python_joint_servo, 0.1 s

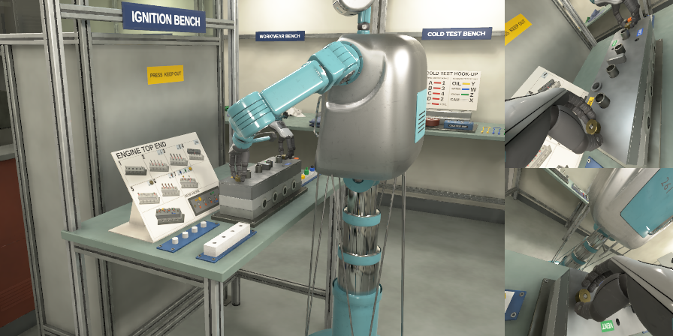R joints 75 38 -99 84 116 -79 -110, 371 -187 154, 0 0 -100, -85 53 1, 29, tips 15 24 124, 24 69 126, 6 69 125. L joints 47 61 -77 125 35 -50 38, 371 182 154, -1 1 -100, -81 59 1, 30, tips 15 -25 124, 24 -69 125, 6 -69 125. Torso joints 450. Base. Camera -383 1492 572, 46 -85 -25, -88 -47 0
right.servo_j([1.312, 0.671, -1.723, 1.461, 2.016, -1.384, -1.921])
right.gripper.move(0.029)
right.move_thumb(0.015, 0.024, 0.124)
right.move_index(0.024, 0.069, 0.126)
right.move_middle(0.006, 0.069, 0.125)
left.servo_j([0.823, 1.057, -1.350, 2.181, 0.608, -0.869, 0.665])
left.gripper.move(0.030)
left.move_thumb(0.015, -0.025, 0.124)
left.move_index(0.024, -0.069, 0.125)
left.move_middle(0.006, -0.069, 0.125)
torso.move(0.450)
base.move(0.000, 0.000, 0.000)

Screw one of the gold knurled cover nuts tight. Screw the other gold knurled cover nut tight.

right.servo_j([1.345, 0.537, -1.770, 1.393, 1.929, -1.581, -2.219])
right.move_thumb(0.015, 0.025, 0.124)
right.move_index(0.024, 0.068, 0.126)
right.move_middle(0.006, 0.070, 0.125)
left.servo_j([0.662, 0.940, -1.222, 2.253, 0.304, -1.249, 1.143])
left.move_thumb(0.015, -0.024, 0.124)
left.move_index(0.024, -0.068, 0.125)
